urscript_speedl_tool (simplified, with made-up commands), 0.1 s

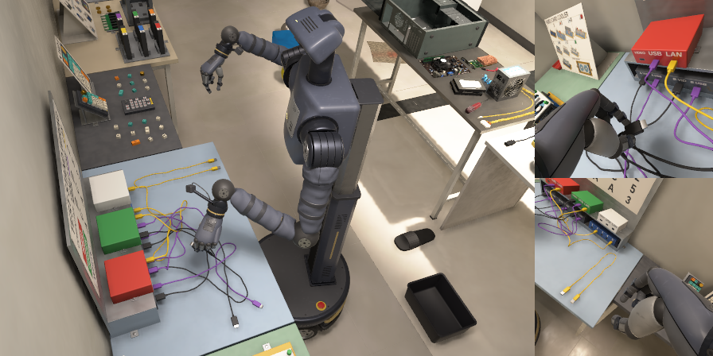R -160 1134 1520, 9 98 -17, -84 -1 -54, 12, tips 15 27 125, 15 66 126, 6 43 74, -10 40 66, -21 39 59. L -159 1280 850, -18 98 5, 26 0 96, 6, tips 15 -31 125, 18 -60 127, 7 -45 63, -10 -43 56, -22 -42 51. Base. Camera 1423, 4 74 67, 100 -5 0

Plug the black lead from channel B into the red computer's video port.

right: speedl(in_tool([0.000, 0.000, 0.000, 0.00, 0.00, 0.00]), a=5)
right: rq_move(223)
right: set_thumb([0.000, 0.000, 0.000])
right: set_index([0.000, 0.000, 0.000])
right: set_middle([0.000, 0.000, 0.000])
right: set_ring([0.000, 0.000, 0.000])
right: set_little([0.000, 0.000, 0.000])
left: speedl(in_tool([0.023, -0.213, -0.010, 0.17, 0.12, -0.92]), a=5)
left: rq_move(255)
left: set_thumb([0.000, 0.000, 0.000])
left: set_index([0.000, 0.000, 0.000])
left: set_middle([0.000, 0.000, 0.000])
left: set_ring([0.000, 0.000, 0.000])
left: set_little([0.000, 0.000, 0.000])
set_base([0.000, 0.000, 0.00])
